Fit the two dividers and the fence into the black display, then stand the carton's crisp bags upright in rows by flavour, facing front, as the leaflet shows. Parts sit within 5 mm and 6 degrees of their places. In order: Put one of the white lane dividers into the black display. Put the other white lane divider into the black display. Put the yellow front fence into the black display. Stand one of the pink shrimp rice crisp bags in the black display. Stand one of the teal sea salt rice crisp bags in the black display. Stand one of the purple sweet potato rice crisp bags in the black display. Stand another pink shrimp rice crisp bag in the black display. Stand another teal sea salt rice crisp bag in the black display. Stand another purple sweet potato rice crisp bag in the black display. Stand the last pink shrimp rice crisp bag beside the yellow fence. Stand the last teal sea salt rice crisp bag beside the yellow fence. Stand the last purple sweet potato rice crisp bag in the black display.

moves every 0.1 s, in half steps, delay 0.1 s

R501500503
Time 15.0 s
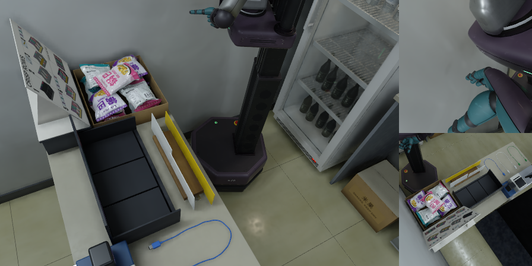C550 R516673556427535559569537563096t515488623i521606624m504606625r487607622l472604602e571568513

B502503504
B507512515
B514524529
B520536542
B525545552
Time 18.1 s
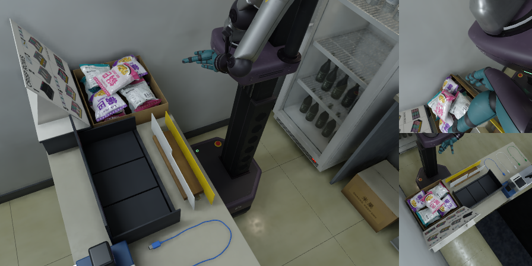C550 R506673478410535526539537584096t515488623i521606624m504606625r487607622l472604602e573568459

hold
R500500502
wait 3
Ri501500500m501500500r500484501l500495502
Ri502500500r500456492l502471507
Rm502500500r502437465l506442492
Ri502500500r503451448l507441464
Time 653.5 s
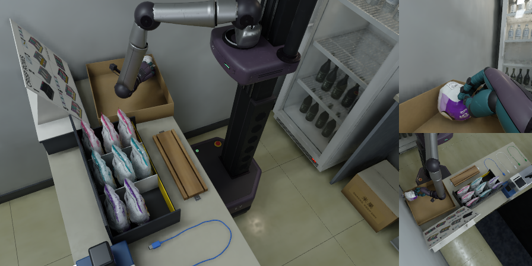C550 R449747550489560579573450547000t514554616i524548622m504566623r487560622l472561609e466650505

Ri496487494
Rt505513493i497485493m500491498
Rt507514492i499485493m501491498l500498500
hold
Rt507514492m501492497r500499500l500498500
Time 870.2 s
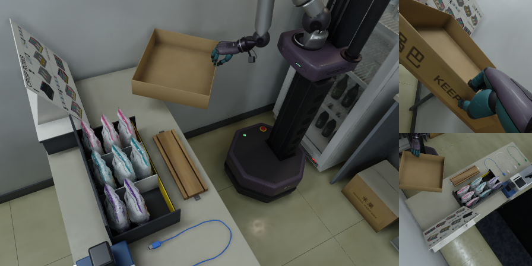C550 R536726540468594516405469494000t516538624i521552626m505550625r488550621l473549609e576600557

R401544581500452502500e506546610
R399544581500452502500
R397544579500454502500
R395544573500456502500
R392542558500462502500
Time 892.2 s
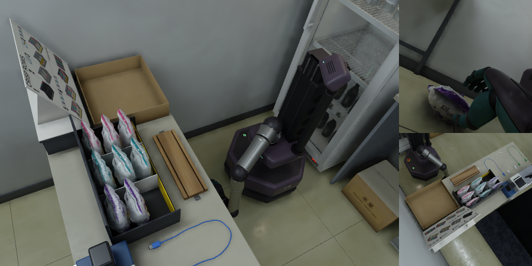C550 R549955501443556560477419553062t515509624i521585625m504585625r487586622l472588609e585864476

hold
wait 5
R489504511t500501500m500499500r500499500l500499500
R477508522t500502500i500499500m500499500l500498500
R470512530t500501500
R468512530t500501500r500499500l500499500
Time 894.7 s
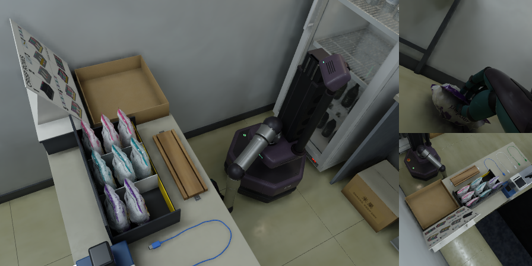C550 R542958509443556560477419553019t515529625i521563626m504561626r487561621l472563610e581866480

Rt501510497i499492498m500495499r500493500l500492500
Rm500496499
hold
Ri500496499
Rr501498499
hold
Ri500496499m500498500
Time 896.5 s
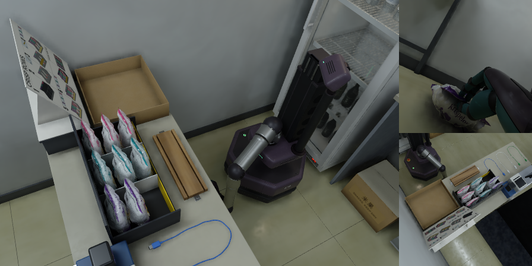C550 R542958509443556560477419553008t516532625i522556626m504555625r487551622l472551610e581866480

hold
hold
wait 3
Rt500503500
hold
hold
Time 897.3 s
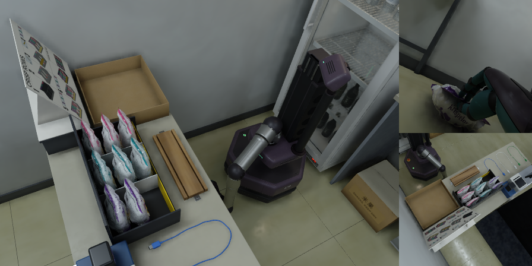C550 R542958509443556560477419553008t516532625i522556626m504555626r487550622l472551610e581866480

Rm500498500r500499499l500499500
Rt500504499r500498499
hold
Rt500504499i499497500m500498499
Rl500499500
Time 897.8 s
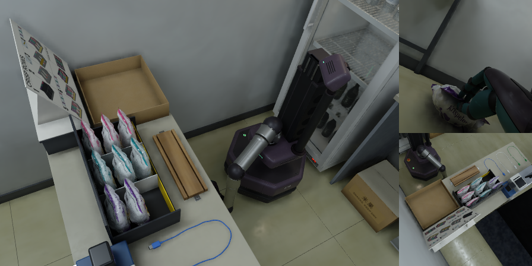C550 R542958509443556560477419553008t515532625i521555625m504555626r487549621l472550610e581866480

hold
Rt500504499i500497499m500498500
hold
Rr501499500
Rt500504499
hold
hold
Rr500499500
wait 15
Rt500504499i500497499
Rt500509498i500495499m501497499
R500498500t500510497i500494498m501497498
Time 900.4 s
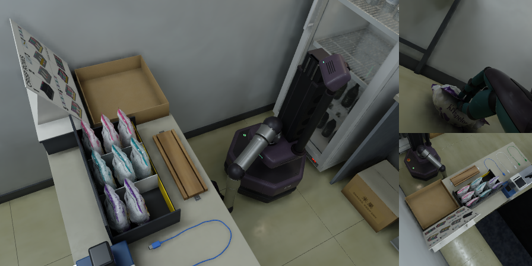C550 R542958509443556560477419553005t515534625i521554626m504553626r488548622l472549610e581866480

R498486502496498494500
R494470504489496487500t500508498i499495498m500497499
R491454511484496477500
R487446513480494473500
R483442519478494469500
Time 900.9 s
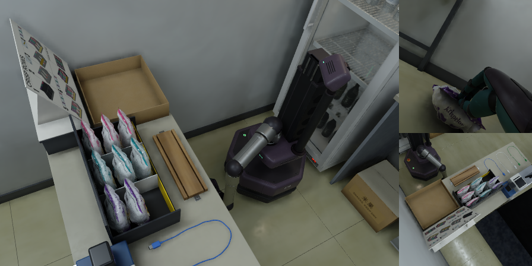C550 R541953509447564555469425558000t515541623i521550625m504552626r488547622l472549610e578858480

R480440523476492468500i500497499m500497498
R476440528474492466500
R474440528473490464500
R474444528474490466500
R474446528474488466500
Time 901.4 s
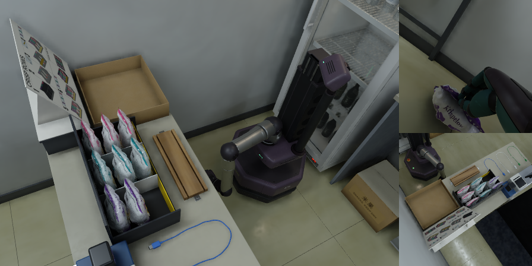C550 R536942514463585538448447567000t515540624i521550625m504551625r488547622l472549610e567829488

R476450528472486466500
R476452528472486468500
R478454526472484468500
R478456524474484468500
R479452521474480468500
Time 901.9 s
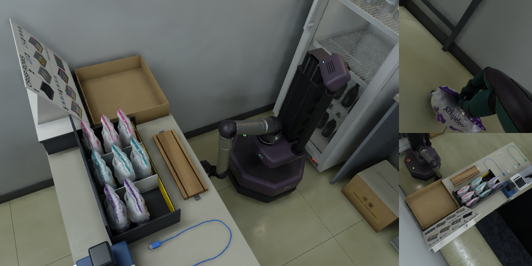C550 R532932519482597516432476569000t515540624i521550625m504551625r488547622l472549610e562804506

R483446517476478470500
R487440513478474471500
R493436509480470473500
R494438504482470475500
R496446502485474479500
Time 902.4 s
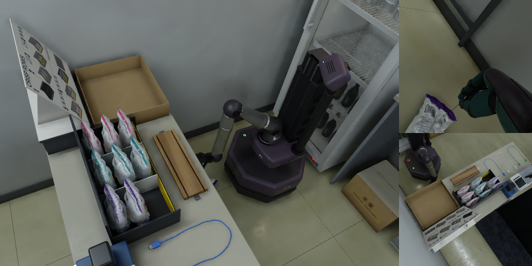C550 R530920521503600498418504557000t514541624i521550625m504550624r488547622l472549610e566784524

R496462500489482485500r500504500l500504500
Rm500499500
Rt501501500i500498500m500500501
hold
R500498502t501502500
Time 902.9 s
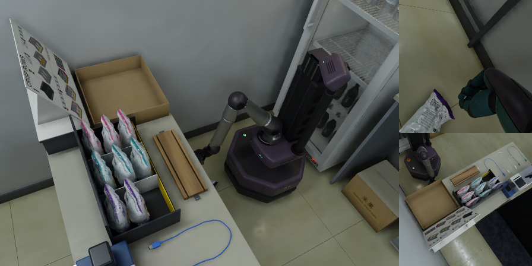C550 R529914521512599493413514547000t514540624i521551625m504550625r488551622l473553610e572776531

Rt501503499m500499499
hold
Rt501504499
hold
hold
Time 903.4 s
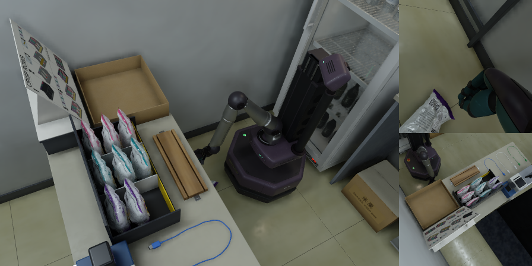C550 R529914521512599493413514548000t514540624i521550626m504549625r488551622l472553610e572776531

Rt501503499
hold
hold
hold
hold
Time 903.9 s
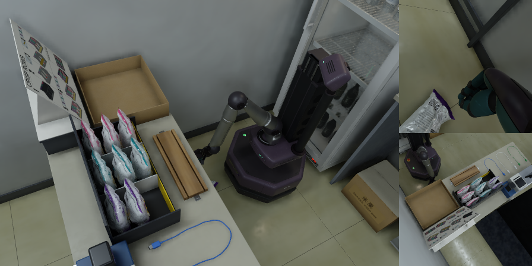C550 R529914521512599493413514548000t514540624i521550626m504549625r488551622l472553610e572776531

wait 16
B498500500
B497500500
B496500500
B495500500
B494500500
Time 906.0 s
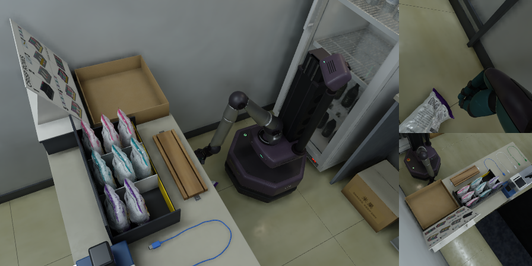C550 R531914522512599493413514548000t514540624i521550626m504549625r488551622l472553610e573776531

B493500500
B492500500
B492500500
B491500499
B490500499
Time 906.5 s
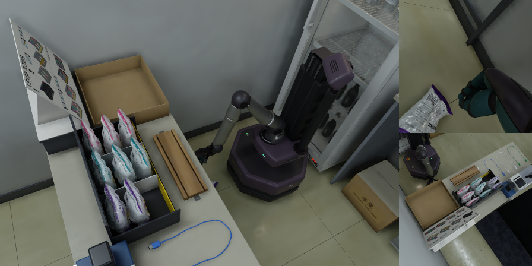C550 R534914523512599493413514548000t514540624i521550626m504549625r488551622l473553610e576776533

B490500500
B490500500
B490500500
B489500500
B489500500
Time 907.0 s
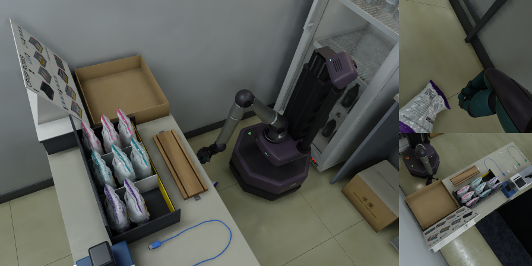C550 R539914526512599493413514548000t514540624i521550626m504549625r488551622l472553610e581776535

B490500500
B490500500
B491500499
B491500499
B492500500
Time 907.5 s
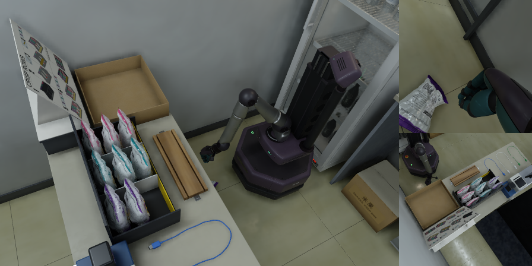C550 R544914528512599493413514548000t514540624i521550626m504549625r488551622l472553610e586776538

B492500500
B493500500
B494500500
B495500500
B497500500
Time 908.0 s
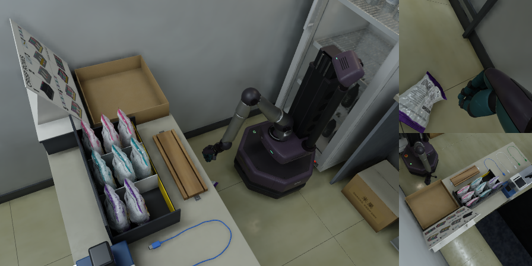C550 R548914530512599493413514548000t514540624i521550626m504549625r488551622l472553610e590776539

B498500500
hold
hold
hold
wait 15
R500508494504488504500m500501500
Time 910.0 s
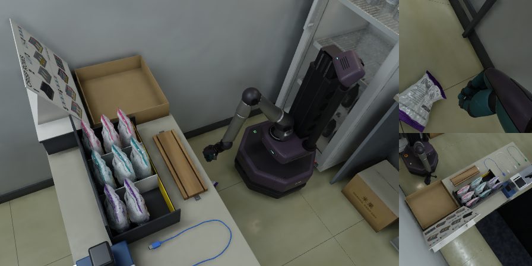C550 R549914530512599493413514548000t514540624i521550626m504549625r488551622l472553610e591776540

R501518488509474507500t501500500i500501500m500503501r500503500l500502500
R501526482513464509500t501490501i500512501m500509501r500511500l499510500
R501526480513460509500t501495501i500507500r500507500l500507500
R501528480513460511500t500484500i500516500m500518500r500511500l500516500
R501528480513460511500t500497500i500504499m500505500r500503500l500504500
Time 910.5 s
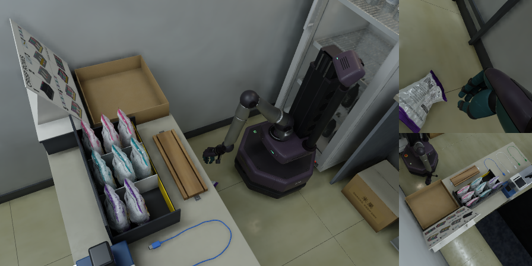C550 R548918528508600501406508532007t515535625i521558626m504557625r488559622l472560610e588780538

R501528480513458511500t500487500i500514500m500513500r500512500l500512500
R501528480513458511500t500497500i500504500m500502500r500505500l500503499
R503528480511458511500t500486500i500515500m500514500r500516500l500513500
R503528480511460509500t500498500i500502500m500502500r500504500l500503499
R503528482513460509500t500487500i500513500m500513500r500512500l500513500
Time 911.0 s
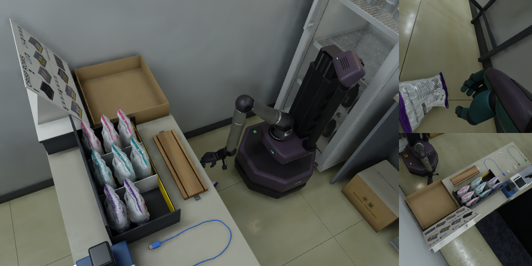C550 R548924524498599513400498502032t515523625i521571626m504570626r488570622l472573609e583787536

R501528482513460511500t500497500i500502500m500502500r500502500l500507500
R503530482513460511500t500486500i500514500m500514500r500514500l500514499e478542496
R503528482513460511500t500498499i500502499m500502499r500503500l500501499
R503528482513458511500t500487499i500513499m500513499r500513499l501507499
R503528482513458511500t500495499i499504499m500504499r500504499l500503500
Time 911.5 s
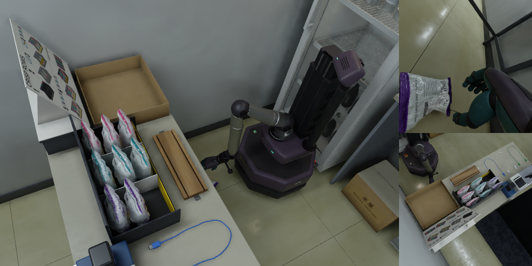C550 R548930520486597520404492472060t515510625i522585626m504584626r488585622l472588609e578795535

R501530484513458511500t500483500i499516500m500516500r500515499l500513496
R501528484513460511500t500494500i500506500m500504500r500504500l500503499
R501530484513460509500t500487499i500513499m500514500r500514500l500511495
R503530482513460509500t500495500i500505500m500507500r500507500l500506497
R501528484513460511500t500485495i500516494m500518495r500518495l500512493
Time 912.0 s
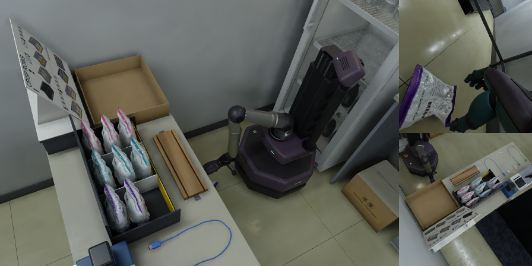C550 R548937517472593523419490443085t515497624i521598625m504596625r487597622l472597606e575803531

R503528484513460511500t500494498i500508497m500504500r500504500l500505497
R503526488511464509500t500489495i500513493m500513494r500512495l500508494
R501522488509470507500t500486492i500514491m500515491r500512493l500511491
R500512494506480506500t499485491i500512491
R500504496t501490493r500508494l499509492
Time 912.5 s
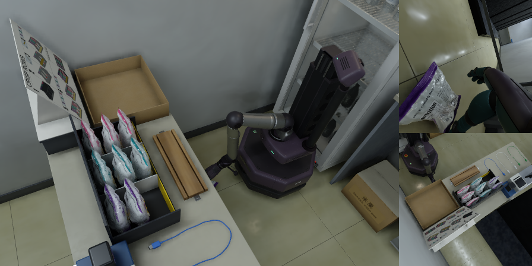C550 R547943513459589522438491422096t515479619i521616618m503616620r487615617l472611598e574811528

Rt500496496r500505496l498505495
Rl499503497
hold
hold
R502524500
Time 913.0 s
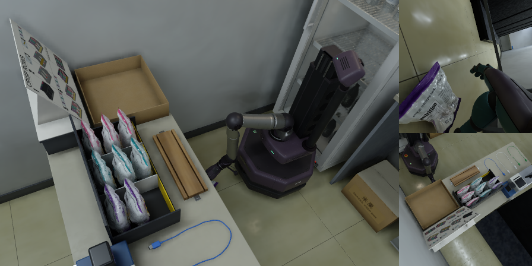C550 R547943513457588521442491419096t515470612i521624612m503625614r487625610l471620589e574812527

R504546498
R504564498e486568497
R502568498e486570501
R502566498
R502562498
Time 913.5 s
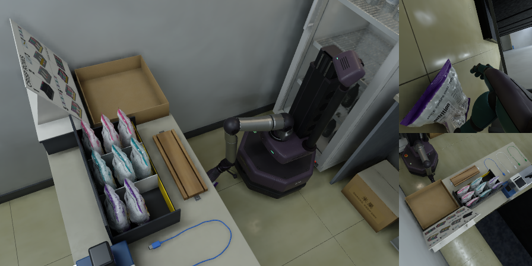C550 R548954512457588521442492419096t515470612i521624612m503625614r487625610l471620589e572821526

R500560498
R500558500
R500554500
R502544500t500503502i500494505m501493505r500494505l501495505
R500526500t500509507i500488509m501487509r500488509l501490509
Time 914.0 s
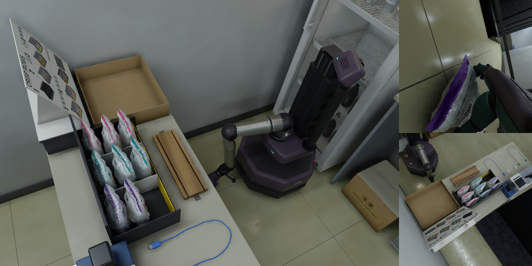C550 R548967512457588521442491419096t515470612i521624612m503624614r487625610l471620589e571835526

Rt500510507i500487509m500487509r500487509l501489509
Rt500508505i500485508m500487507r500486508l500489509
R500498502t500505503i500484507m500486504r500486504l500490507
R502496502t501505502i500486504m500487502r500487502l500490506
Rt501507504i500488503m500488501r500489501l501491505
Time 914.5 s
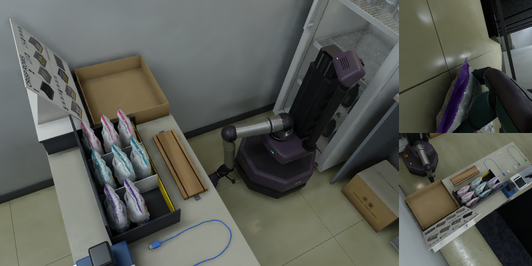C550 R548969512457588521442491419096t515480619i521606624m504605625r487605621l472604602e571838526

R500496500t500512505i500489501m500488500r500487500
R500496500t500513504i500488500m500488500r500489500
R500496500t500515503i500495500m500495500r500495500l500493503
Rt500501500i500495500m500495500r500496500l500496502
Rt500506502m500499500r500494500l500492503
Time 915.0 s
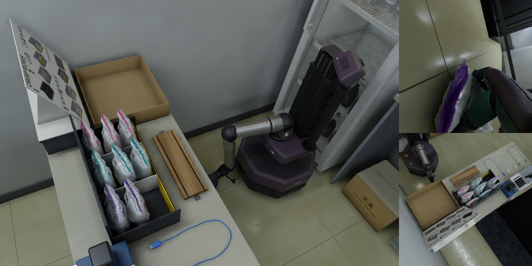C550 R548968512457588521442491419086t515492623i521593625m504592625r487592621l473594607e571837526

Rt500510503i500493501m500497500l500494501
Rt500518504i500492501m500496500l500495501
hold
Rt500511501
hold
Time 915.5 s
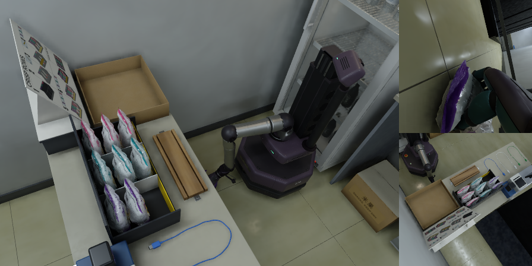C550 R548968512457588521442491419074t515500626i520589626m504589625r487588621l473587609e571837526

Rr501497500
Rt500507501i500496500m500498500r501496500l500499500
Ri500495500m500497500
Rr500496500l500499500
Rt500507500
R500486500l500499500
R500468500r500497500
R500450500t499507500i501495500m500497499r500496500l500498500
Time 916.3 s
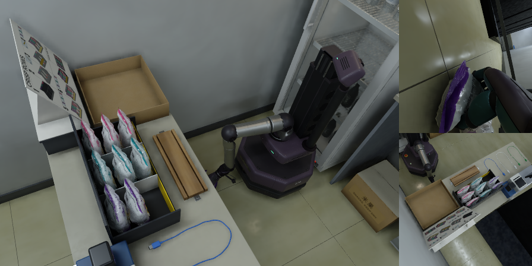C550 R548967512457588521442491419069t516503625i520587626m504587626r487586622l473586609e571837526

R498440498r500496500
R494428496t499507500i500494500m500497500r500496500l500498500
R485416493t499507500i500494500m500497500r500495500l500498500
R479404489t499508500m500496500
R475398488i500494500r500495500l499498500e519396513
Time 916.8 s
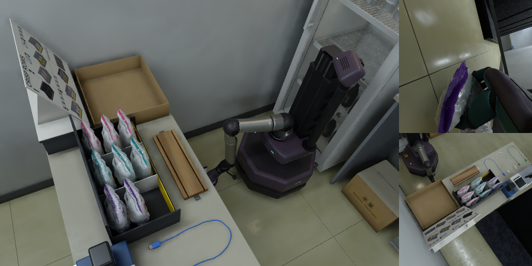C550 R547955512457588521442491419065t516504625i521584625m504585625r487584622l473583609e572823526

R477406490t499505500i500496500r500495500l499498500e521406515
R481424491t499503500l500498500
R490450495t499502500i500498500r500496500l500498500
R494472496t500502500
Rt500502500
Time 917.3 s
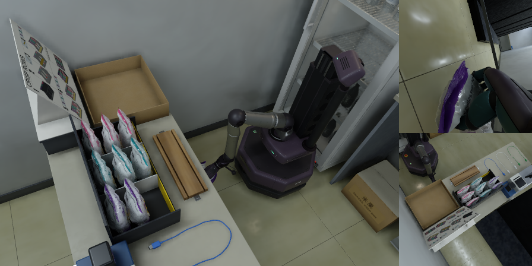C550 R542936509457588521442491419065t515503625i521583626m504583625r487580622l473580609e576805528

Ri500498500
Rt499503500i500499500
Rt499503500
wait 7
Rt499503501
hold
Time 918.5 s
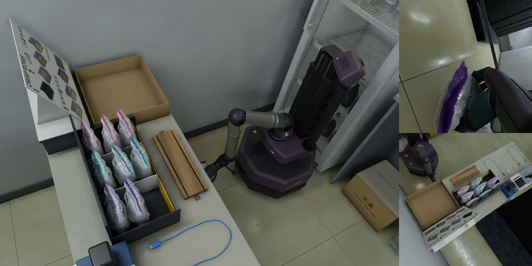C550 R542936509457588521442491419068t516500624i521584625m504583625r487580622l472579609e576804528

hold
hold
Rt500508500i500497500
Rt500512501i500495500m500498500
Rt500513501i500494500m500497500
Rt499509501i500495500m500498500
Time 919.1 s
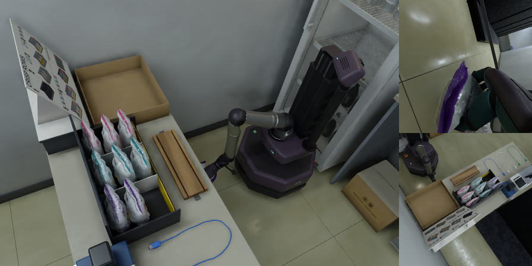C550 R542936509457588521442491419065t516502624i521583625m504582625r487580622l472579609e576804528

Rt499506500i500497500r501497499
Rt499503500
Rt499502500i500498500
Rr500497500l500499500
hold
Rt499504500i501498500
hold
Rt499504500i500499500
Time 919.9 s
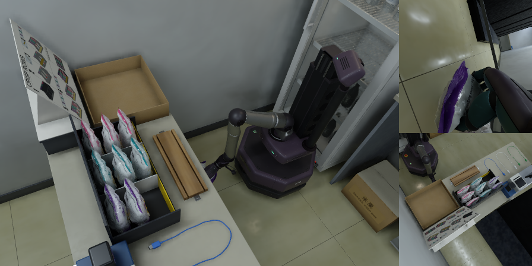C550 R542936509457588521442491419066t516501624i521583626m504581625r487579622l473578609e576804528

R500496502t499504500
R500490502e500490500
R500482500e500482500
R502472500e500474500
R502466500e500466500
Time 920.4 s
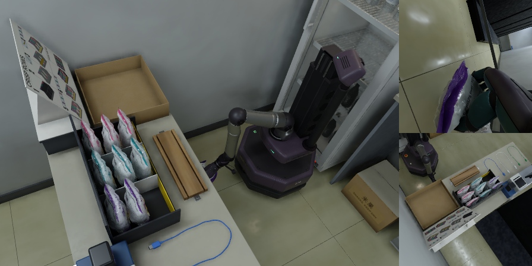C550 R542934509457588521442491419066t516501624i520583626m504581625r487579622l473578609e576802528

R500458500e500458500
R500450500t499503501e500452500
R500442500e502444500
R500438500e504440500
R500440500e504442500
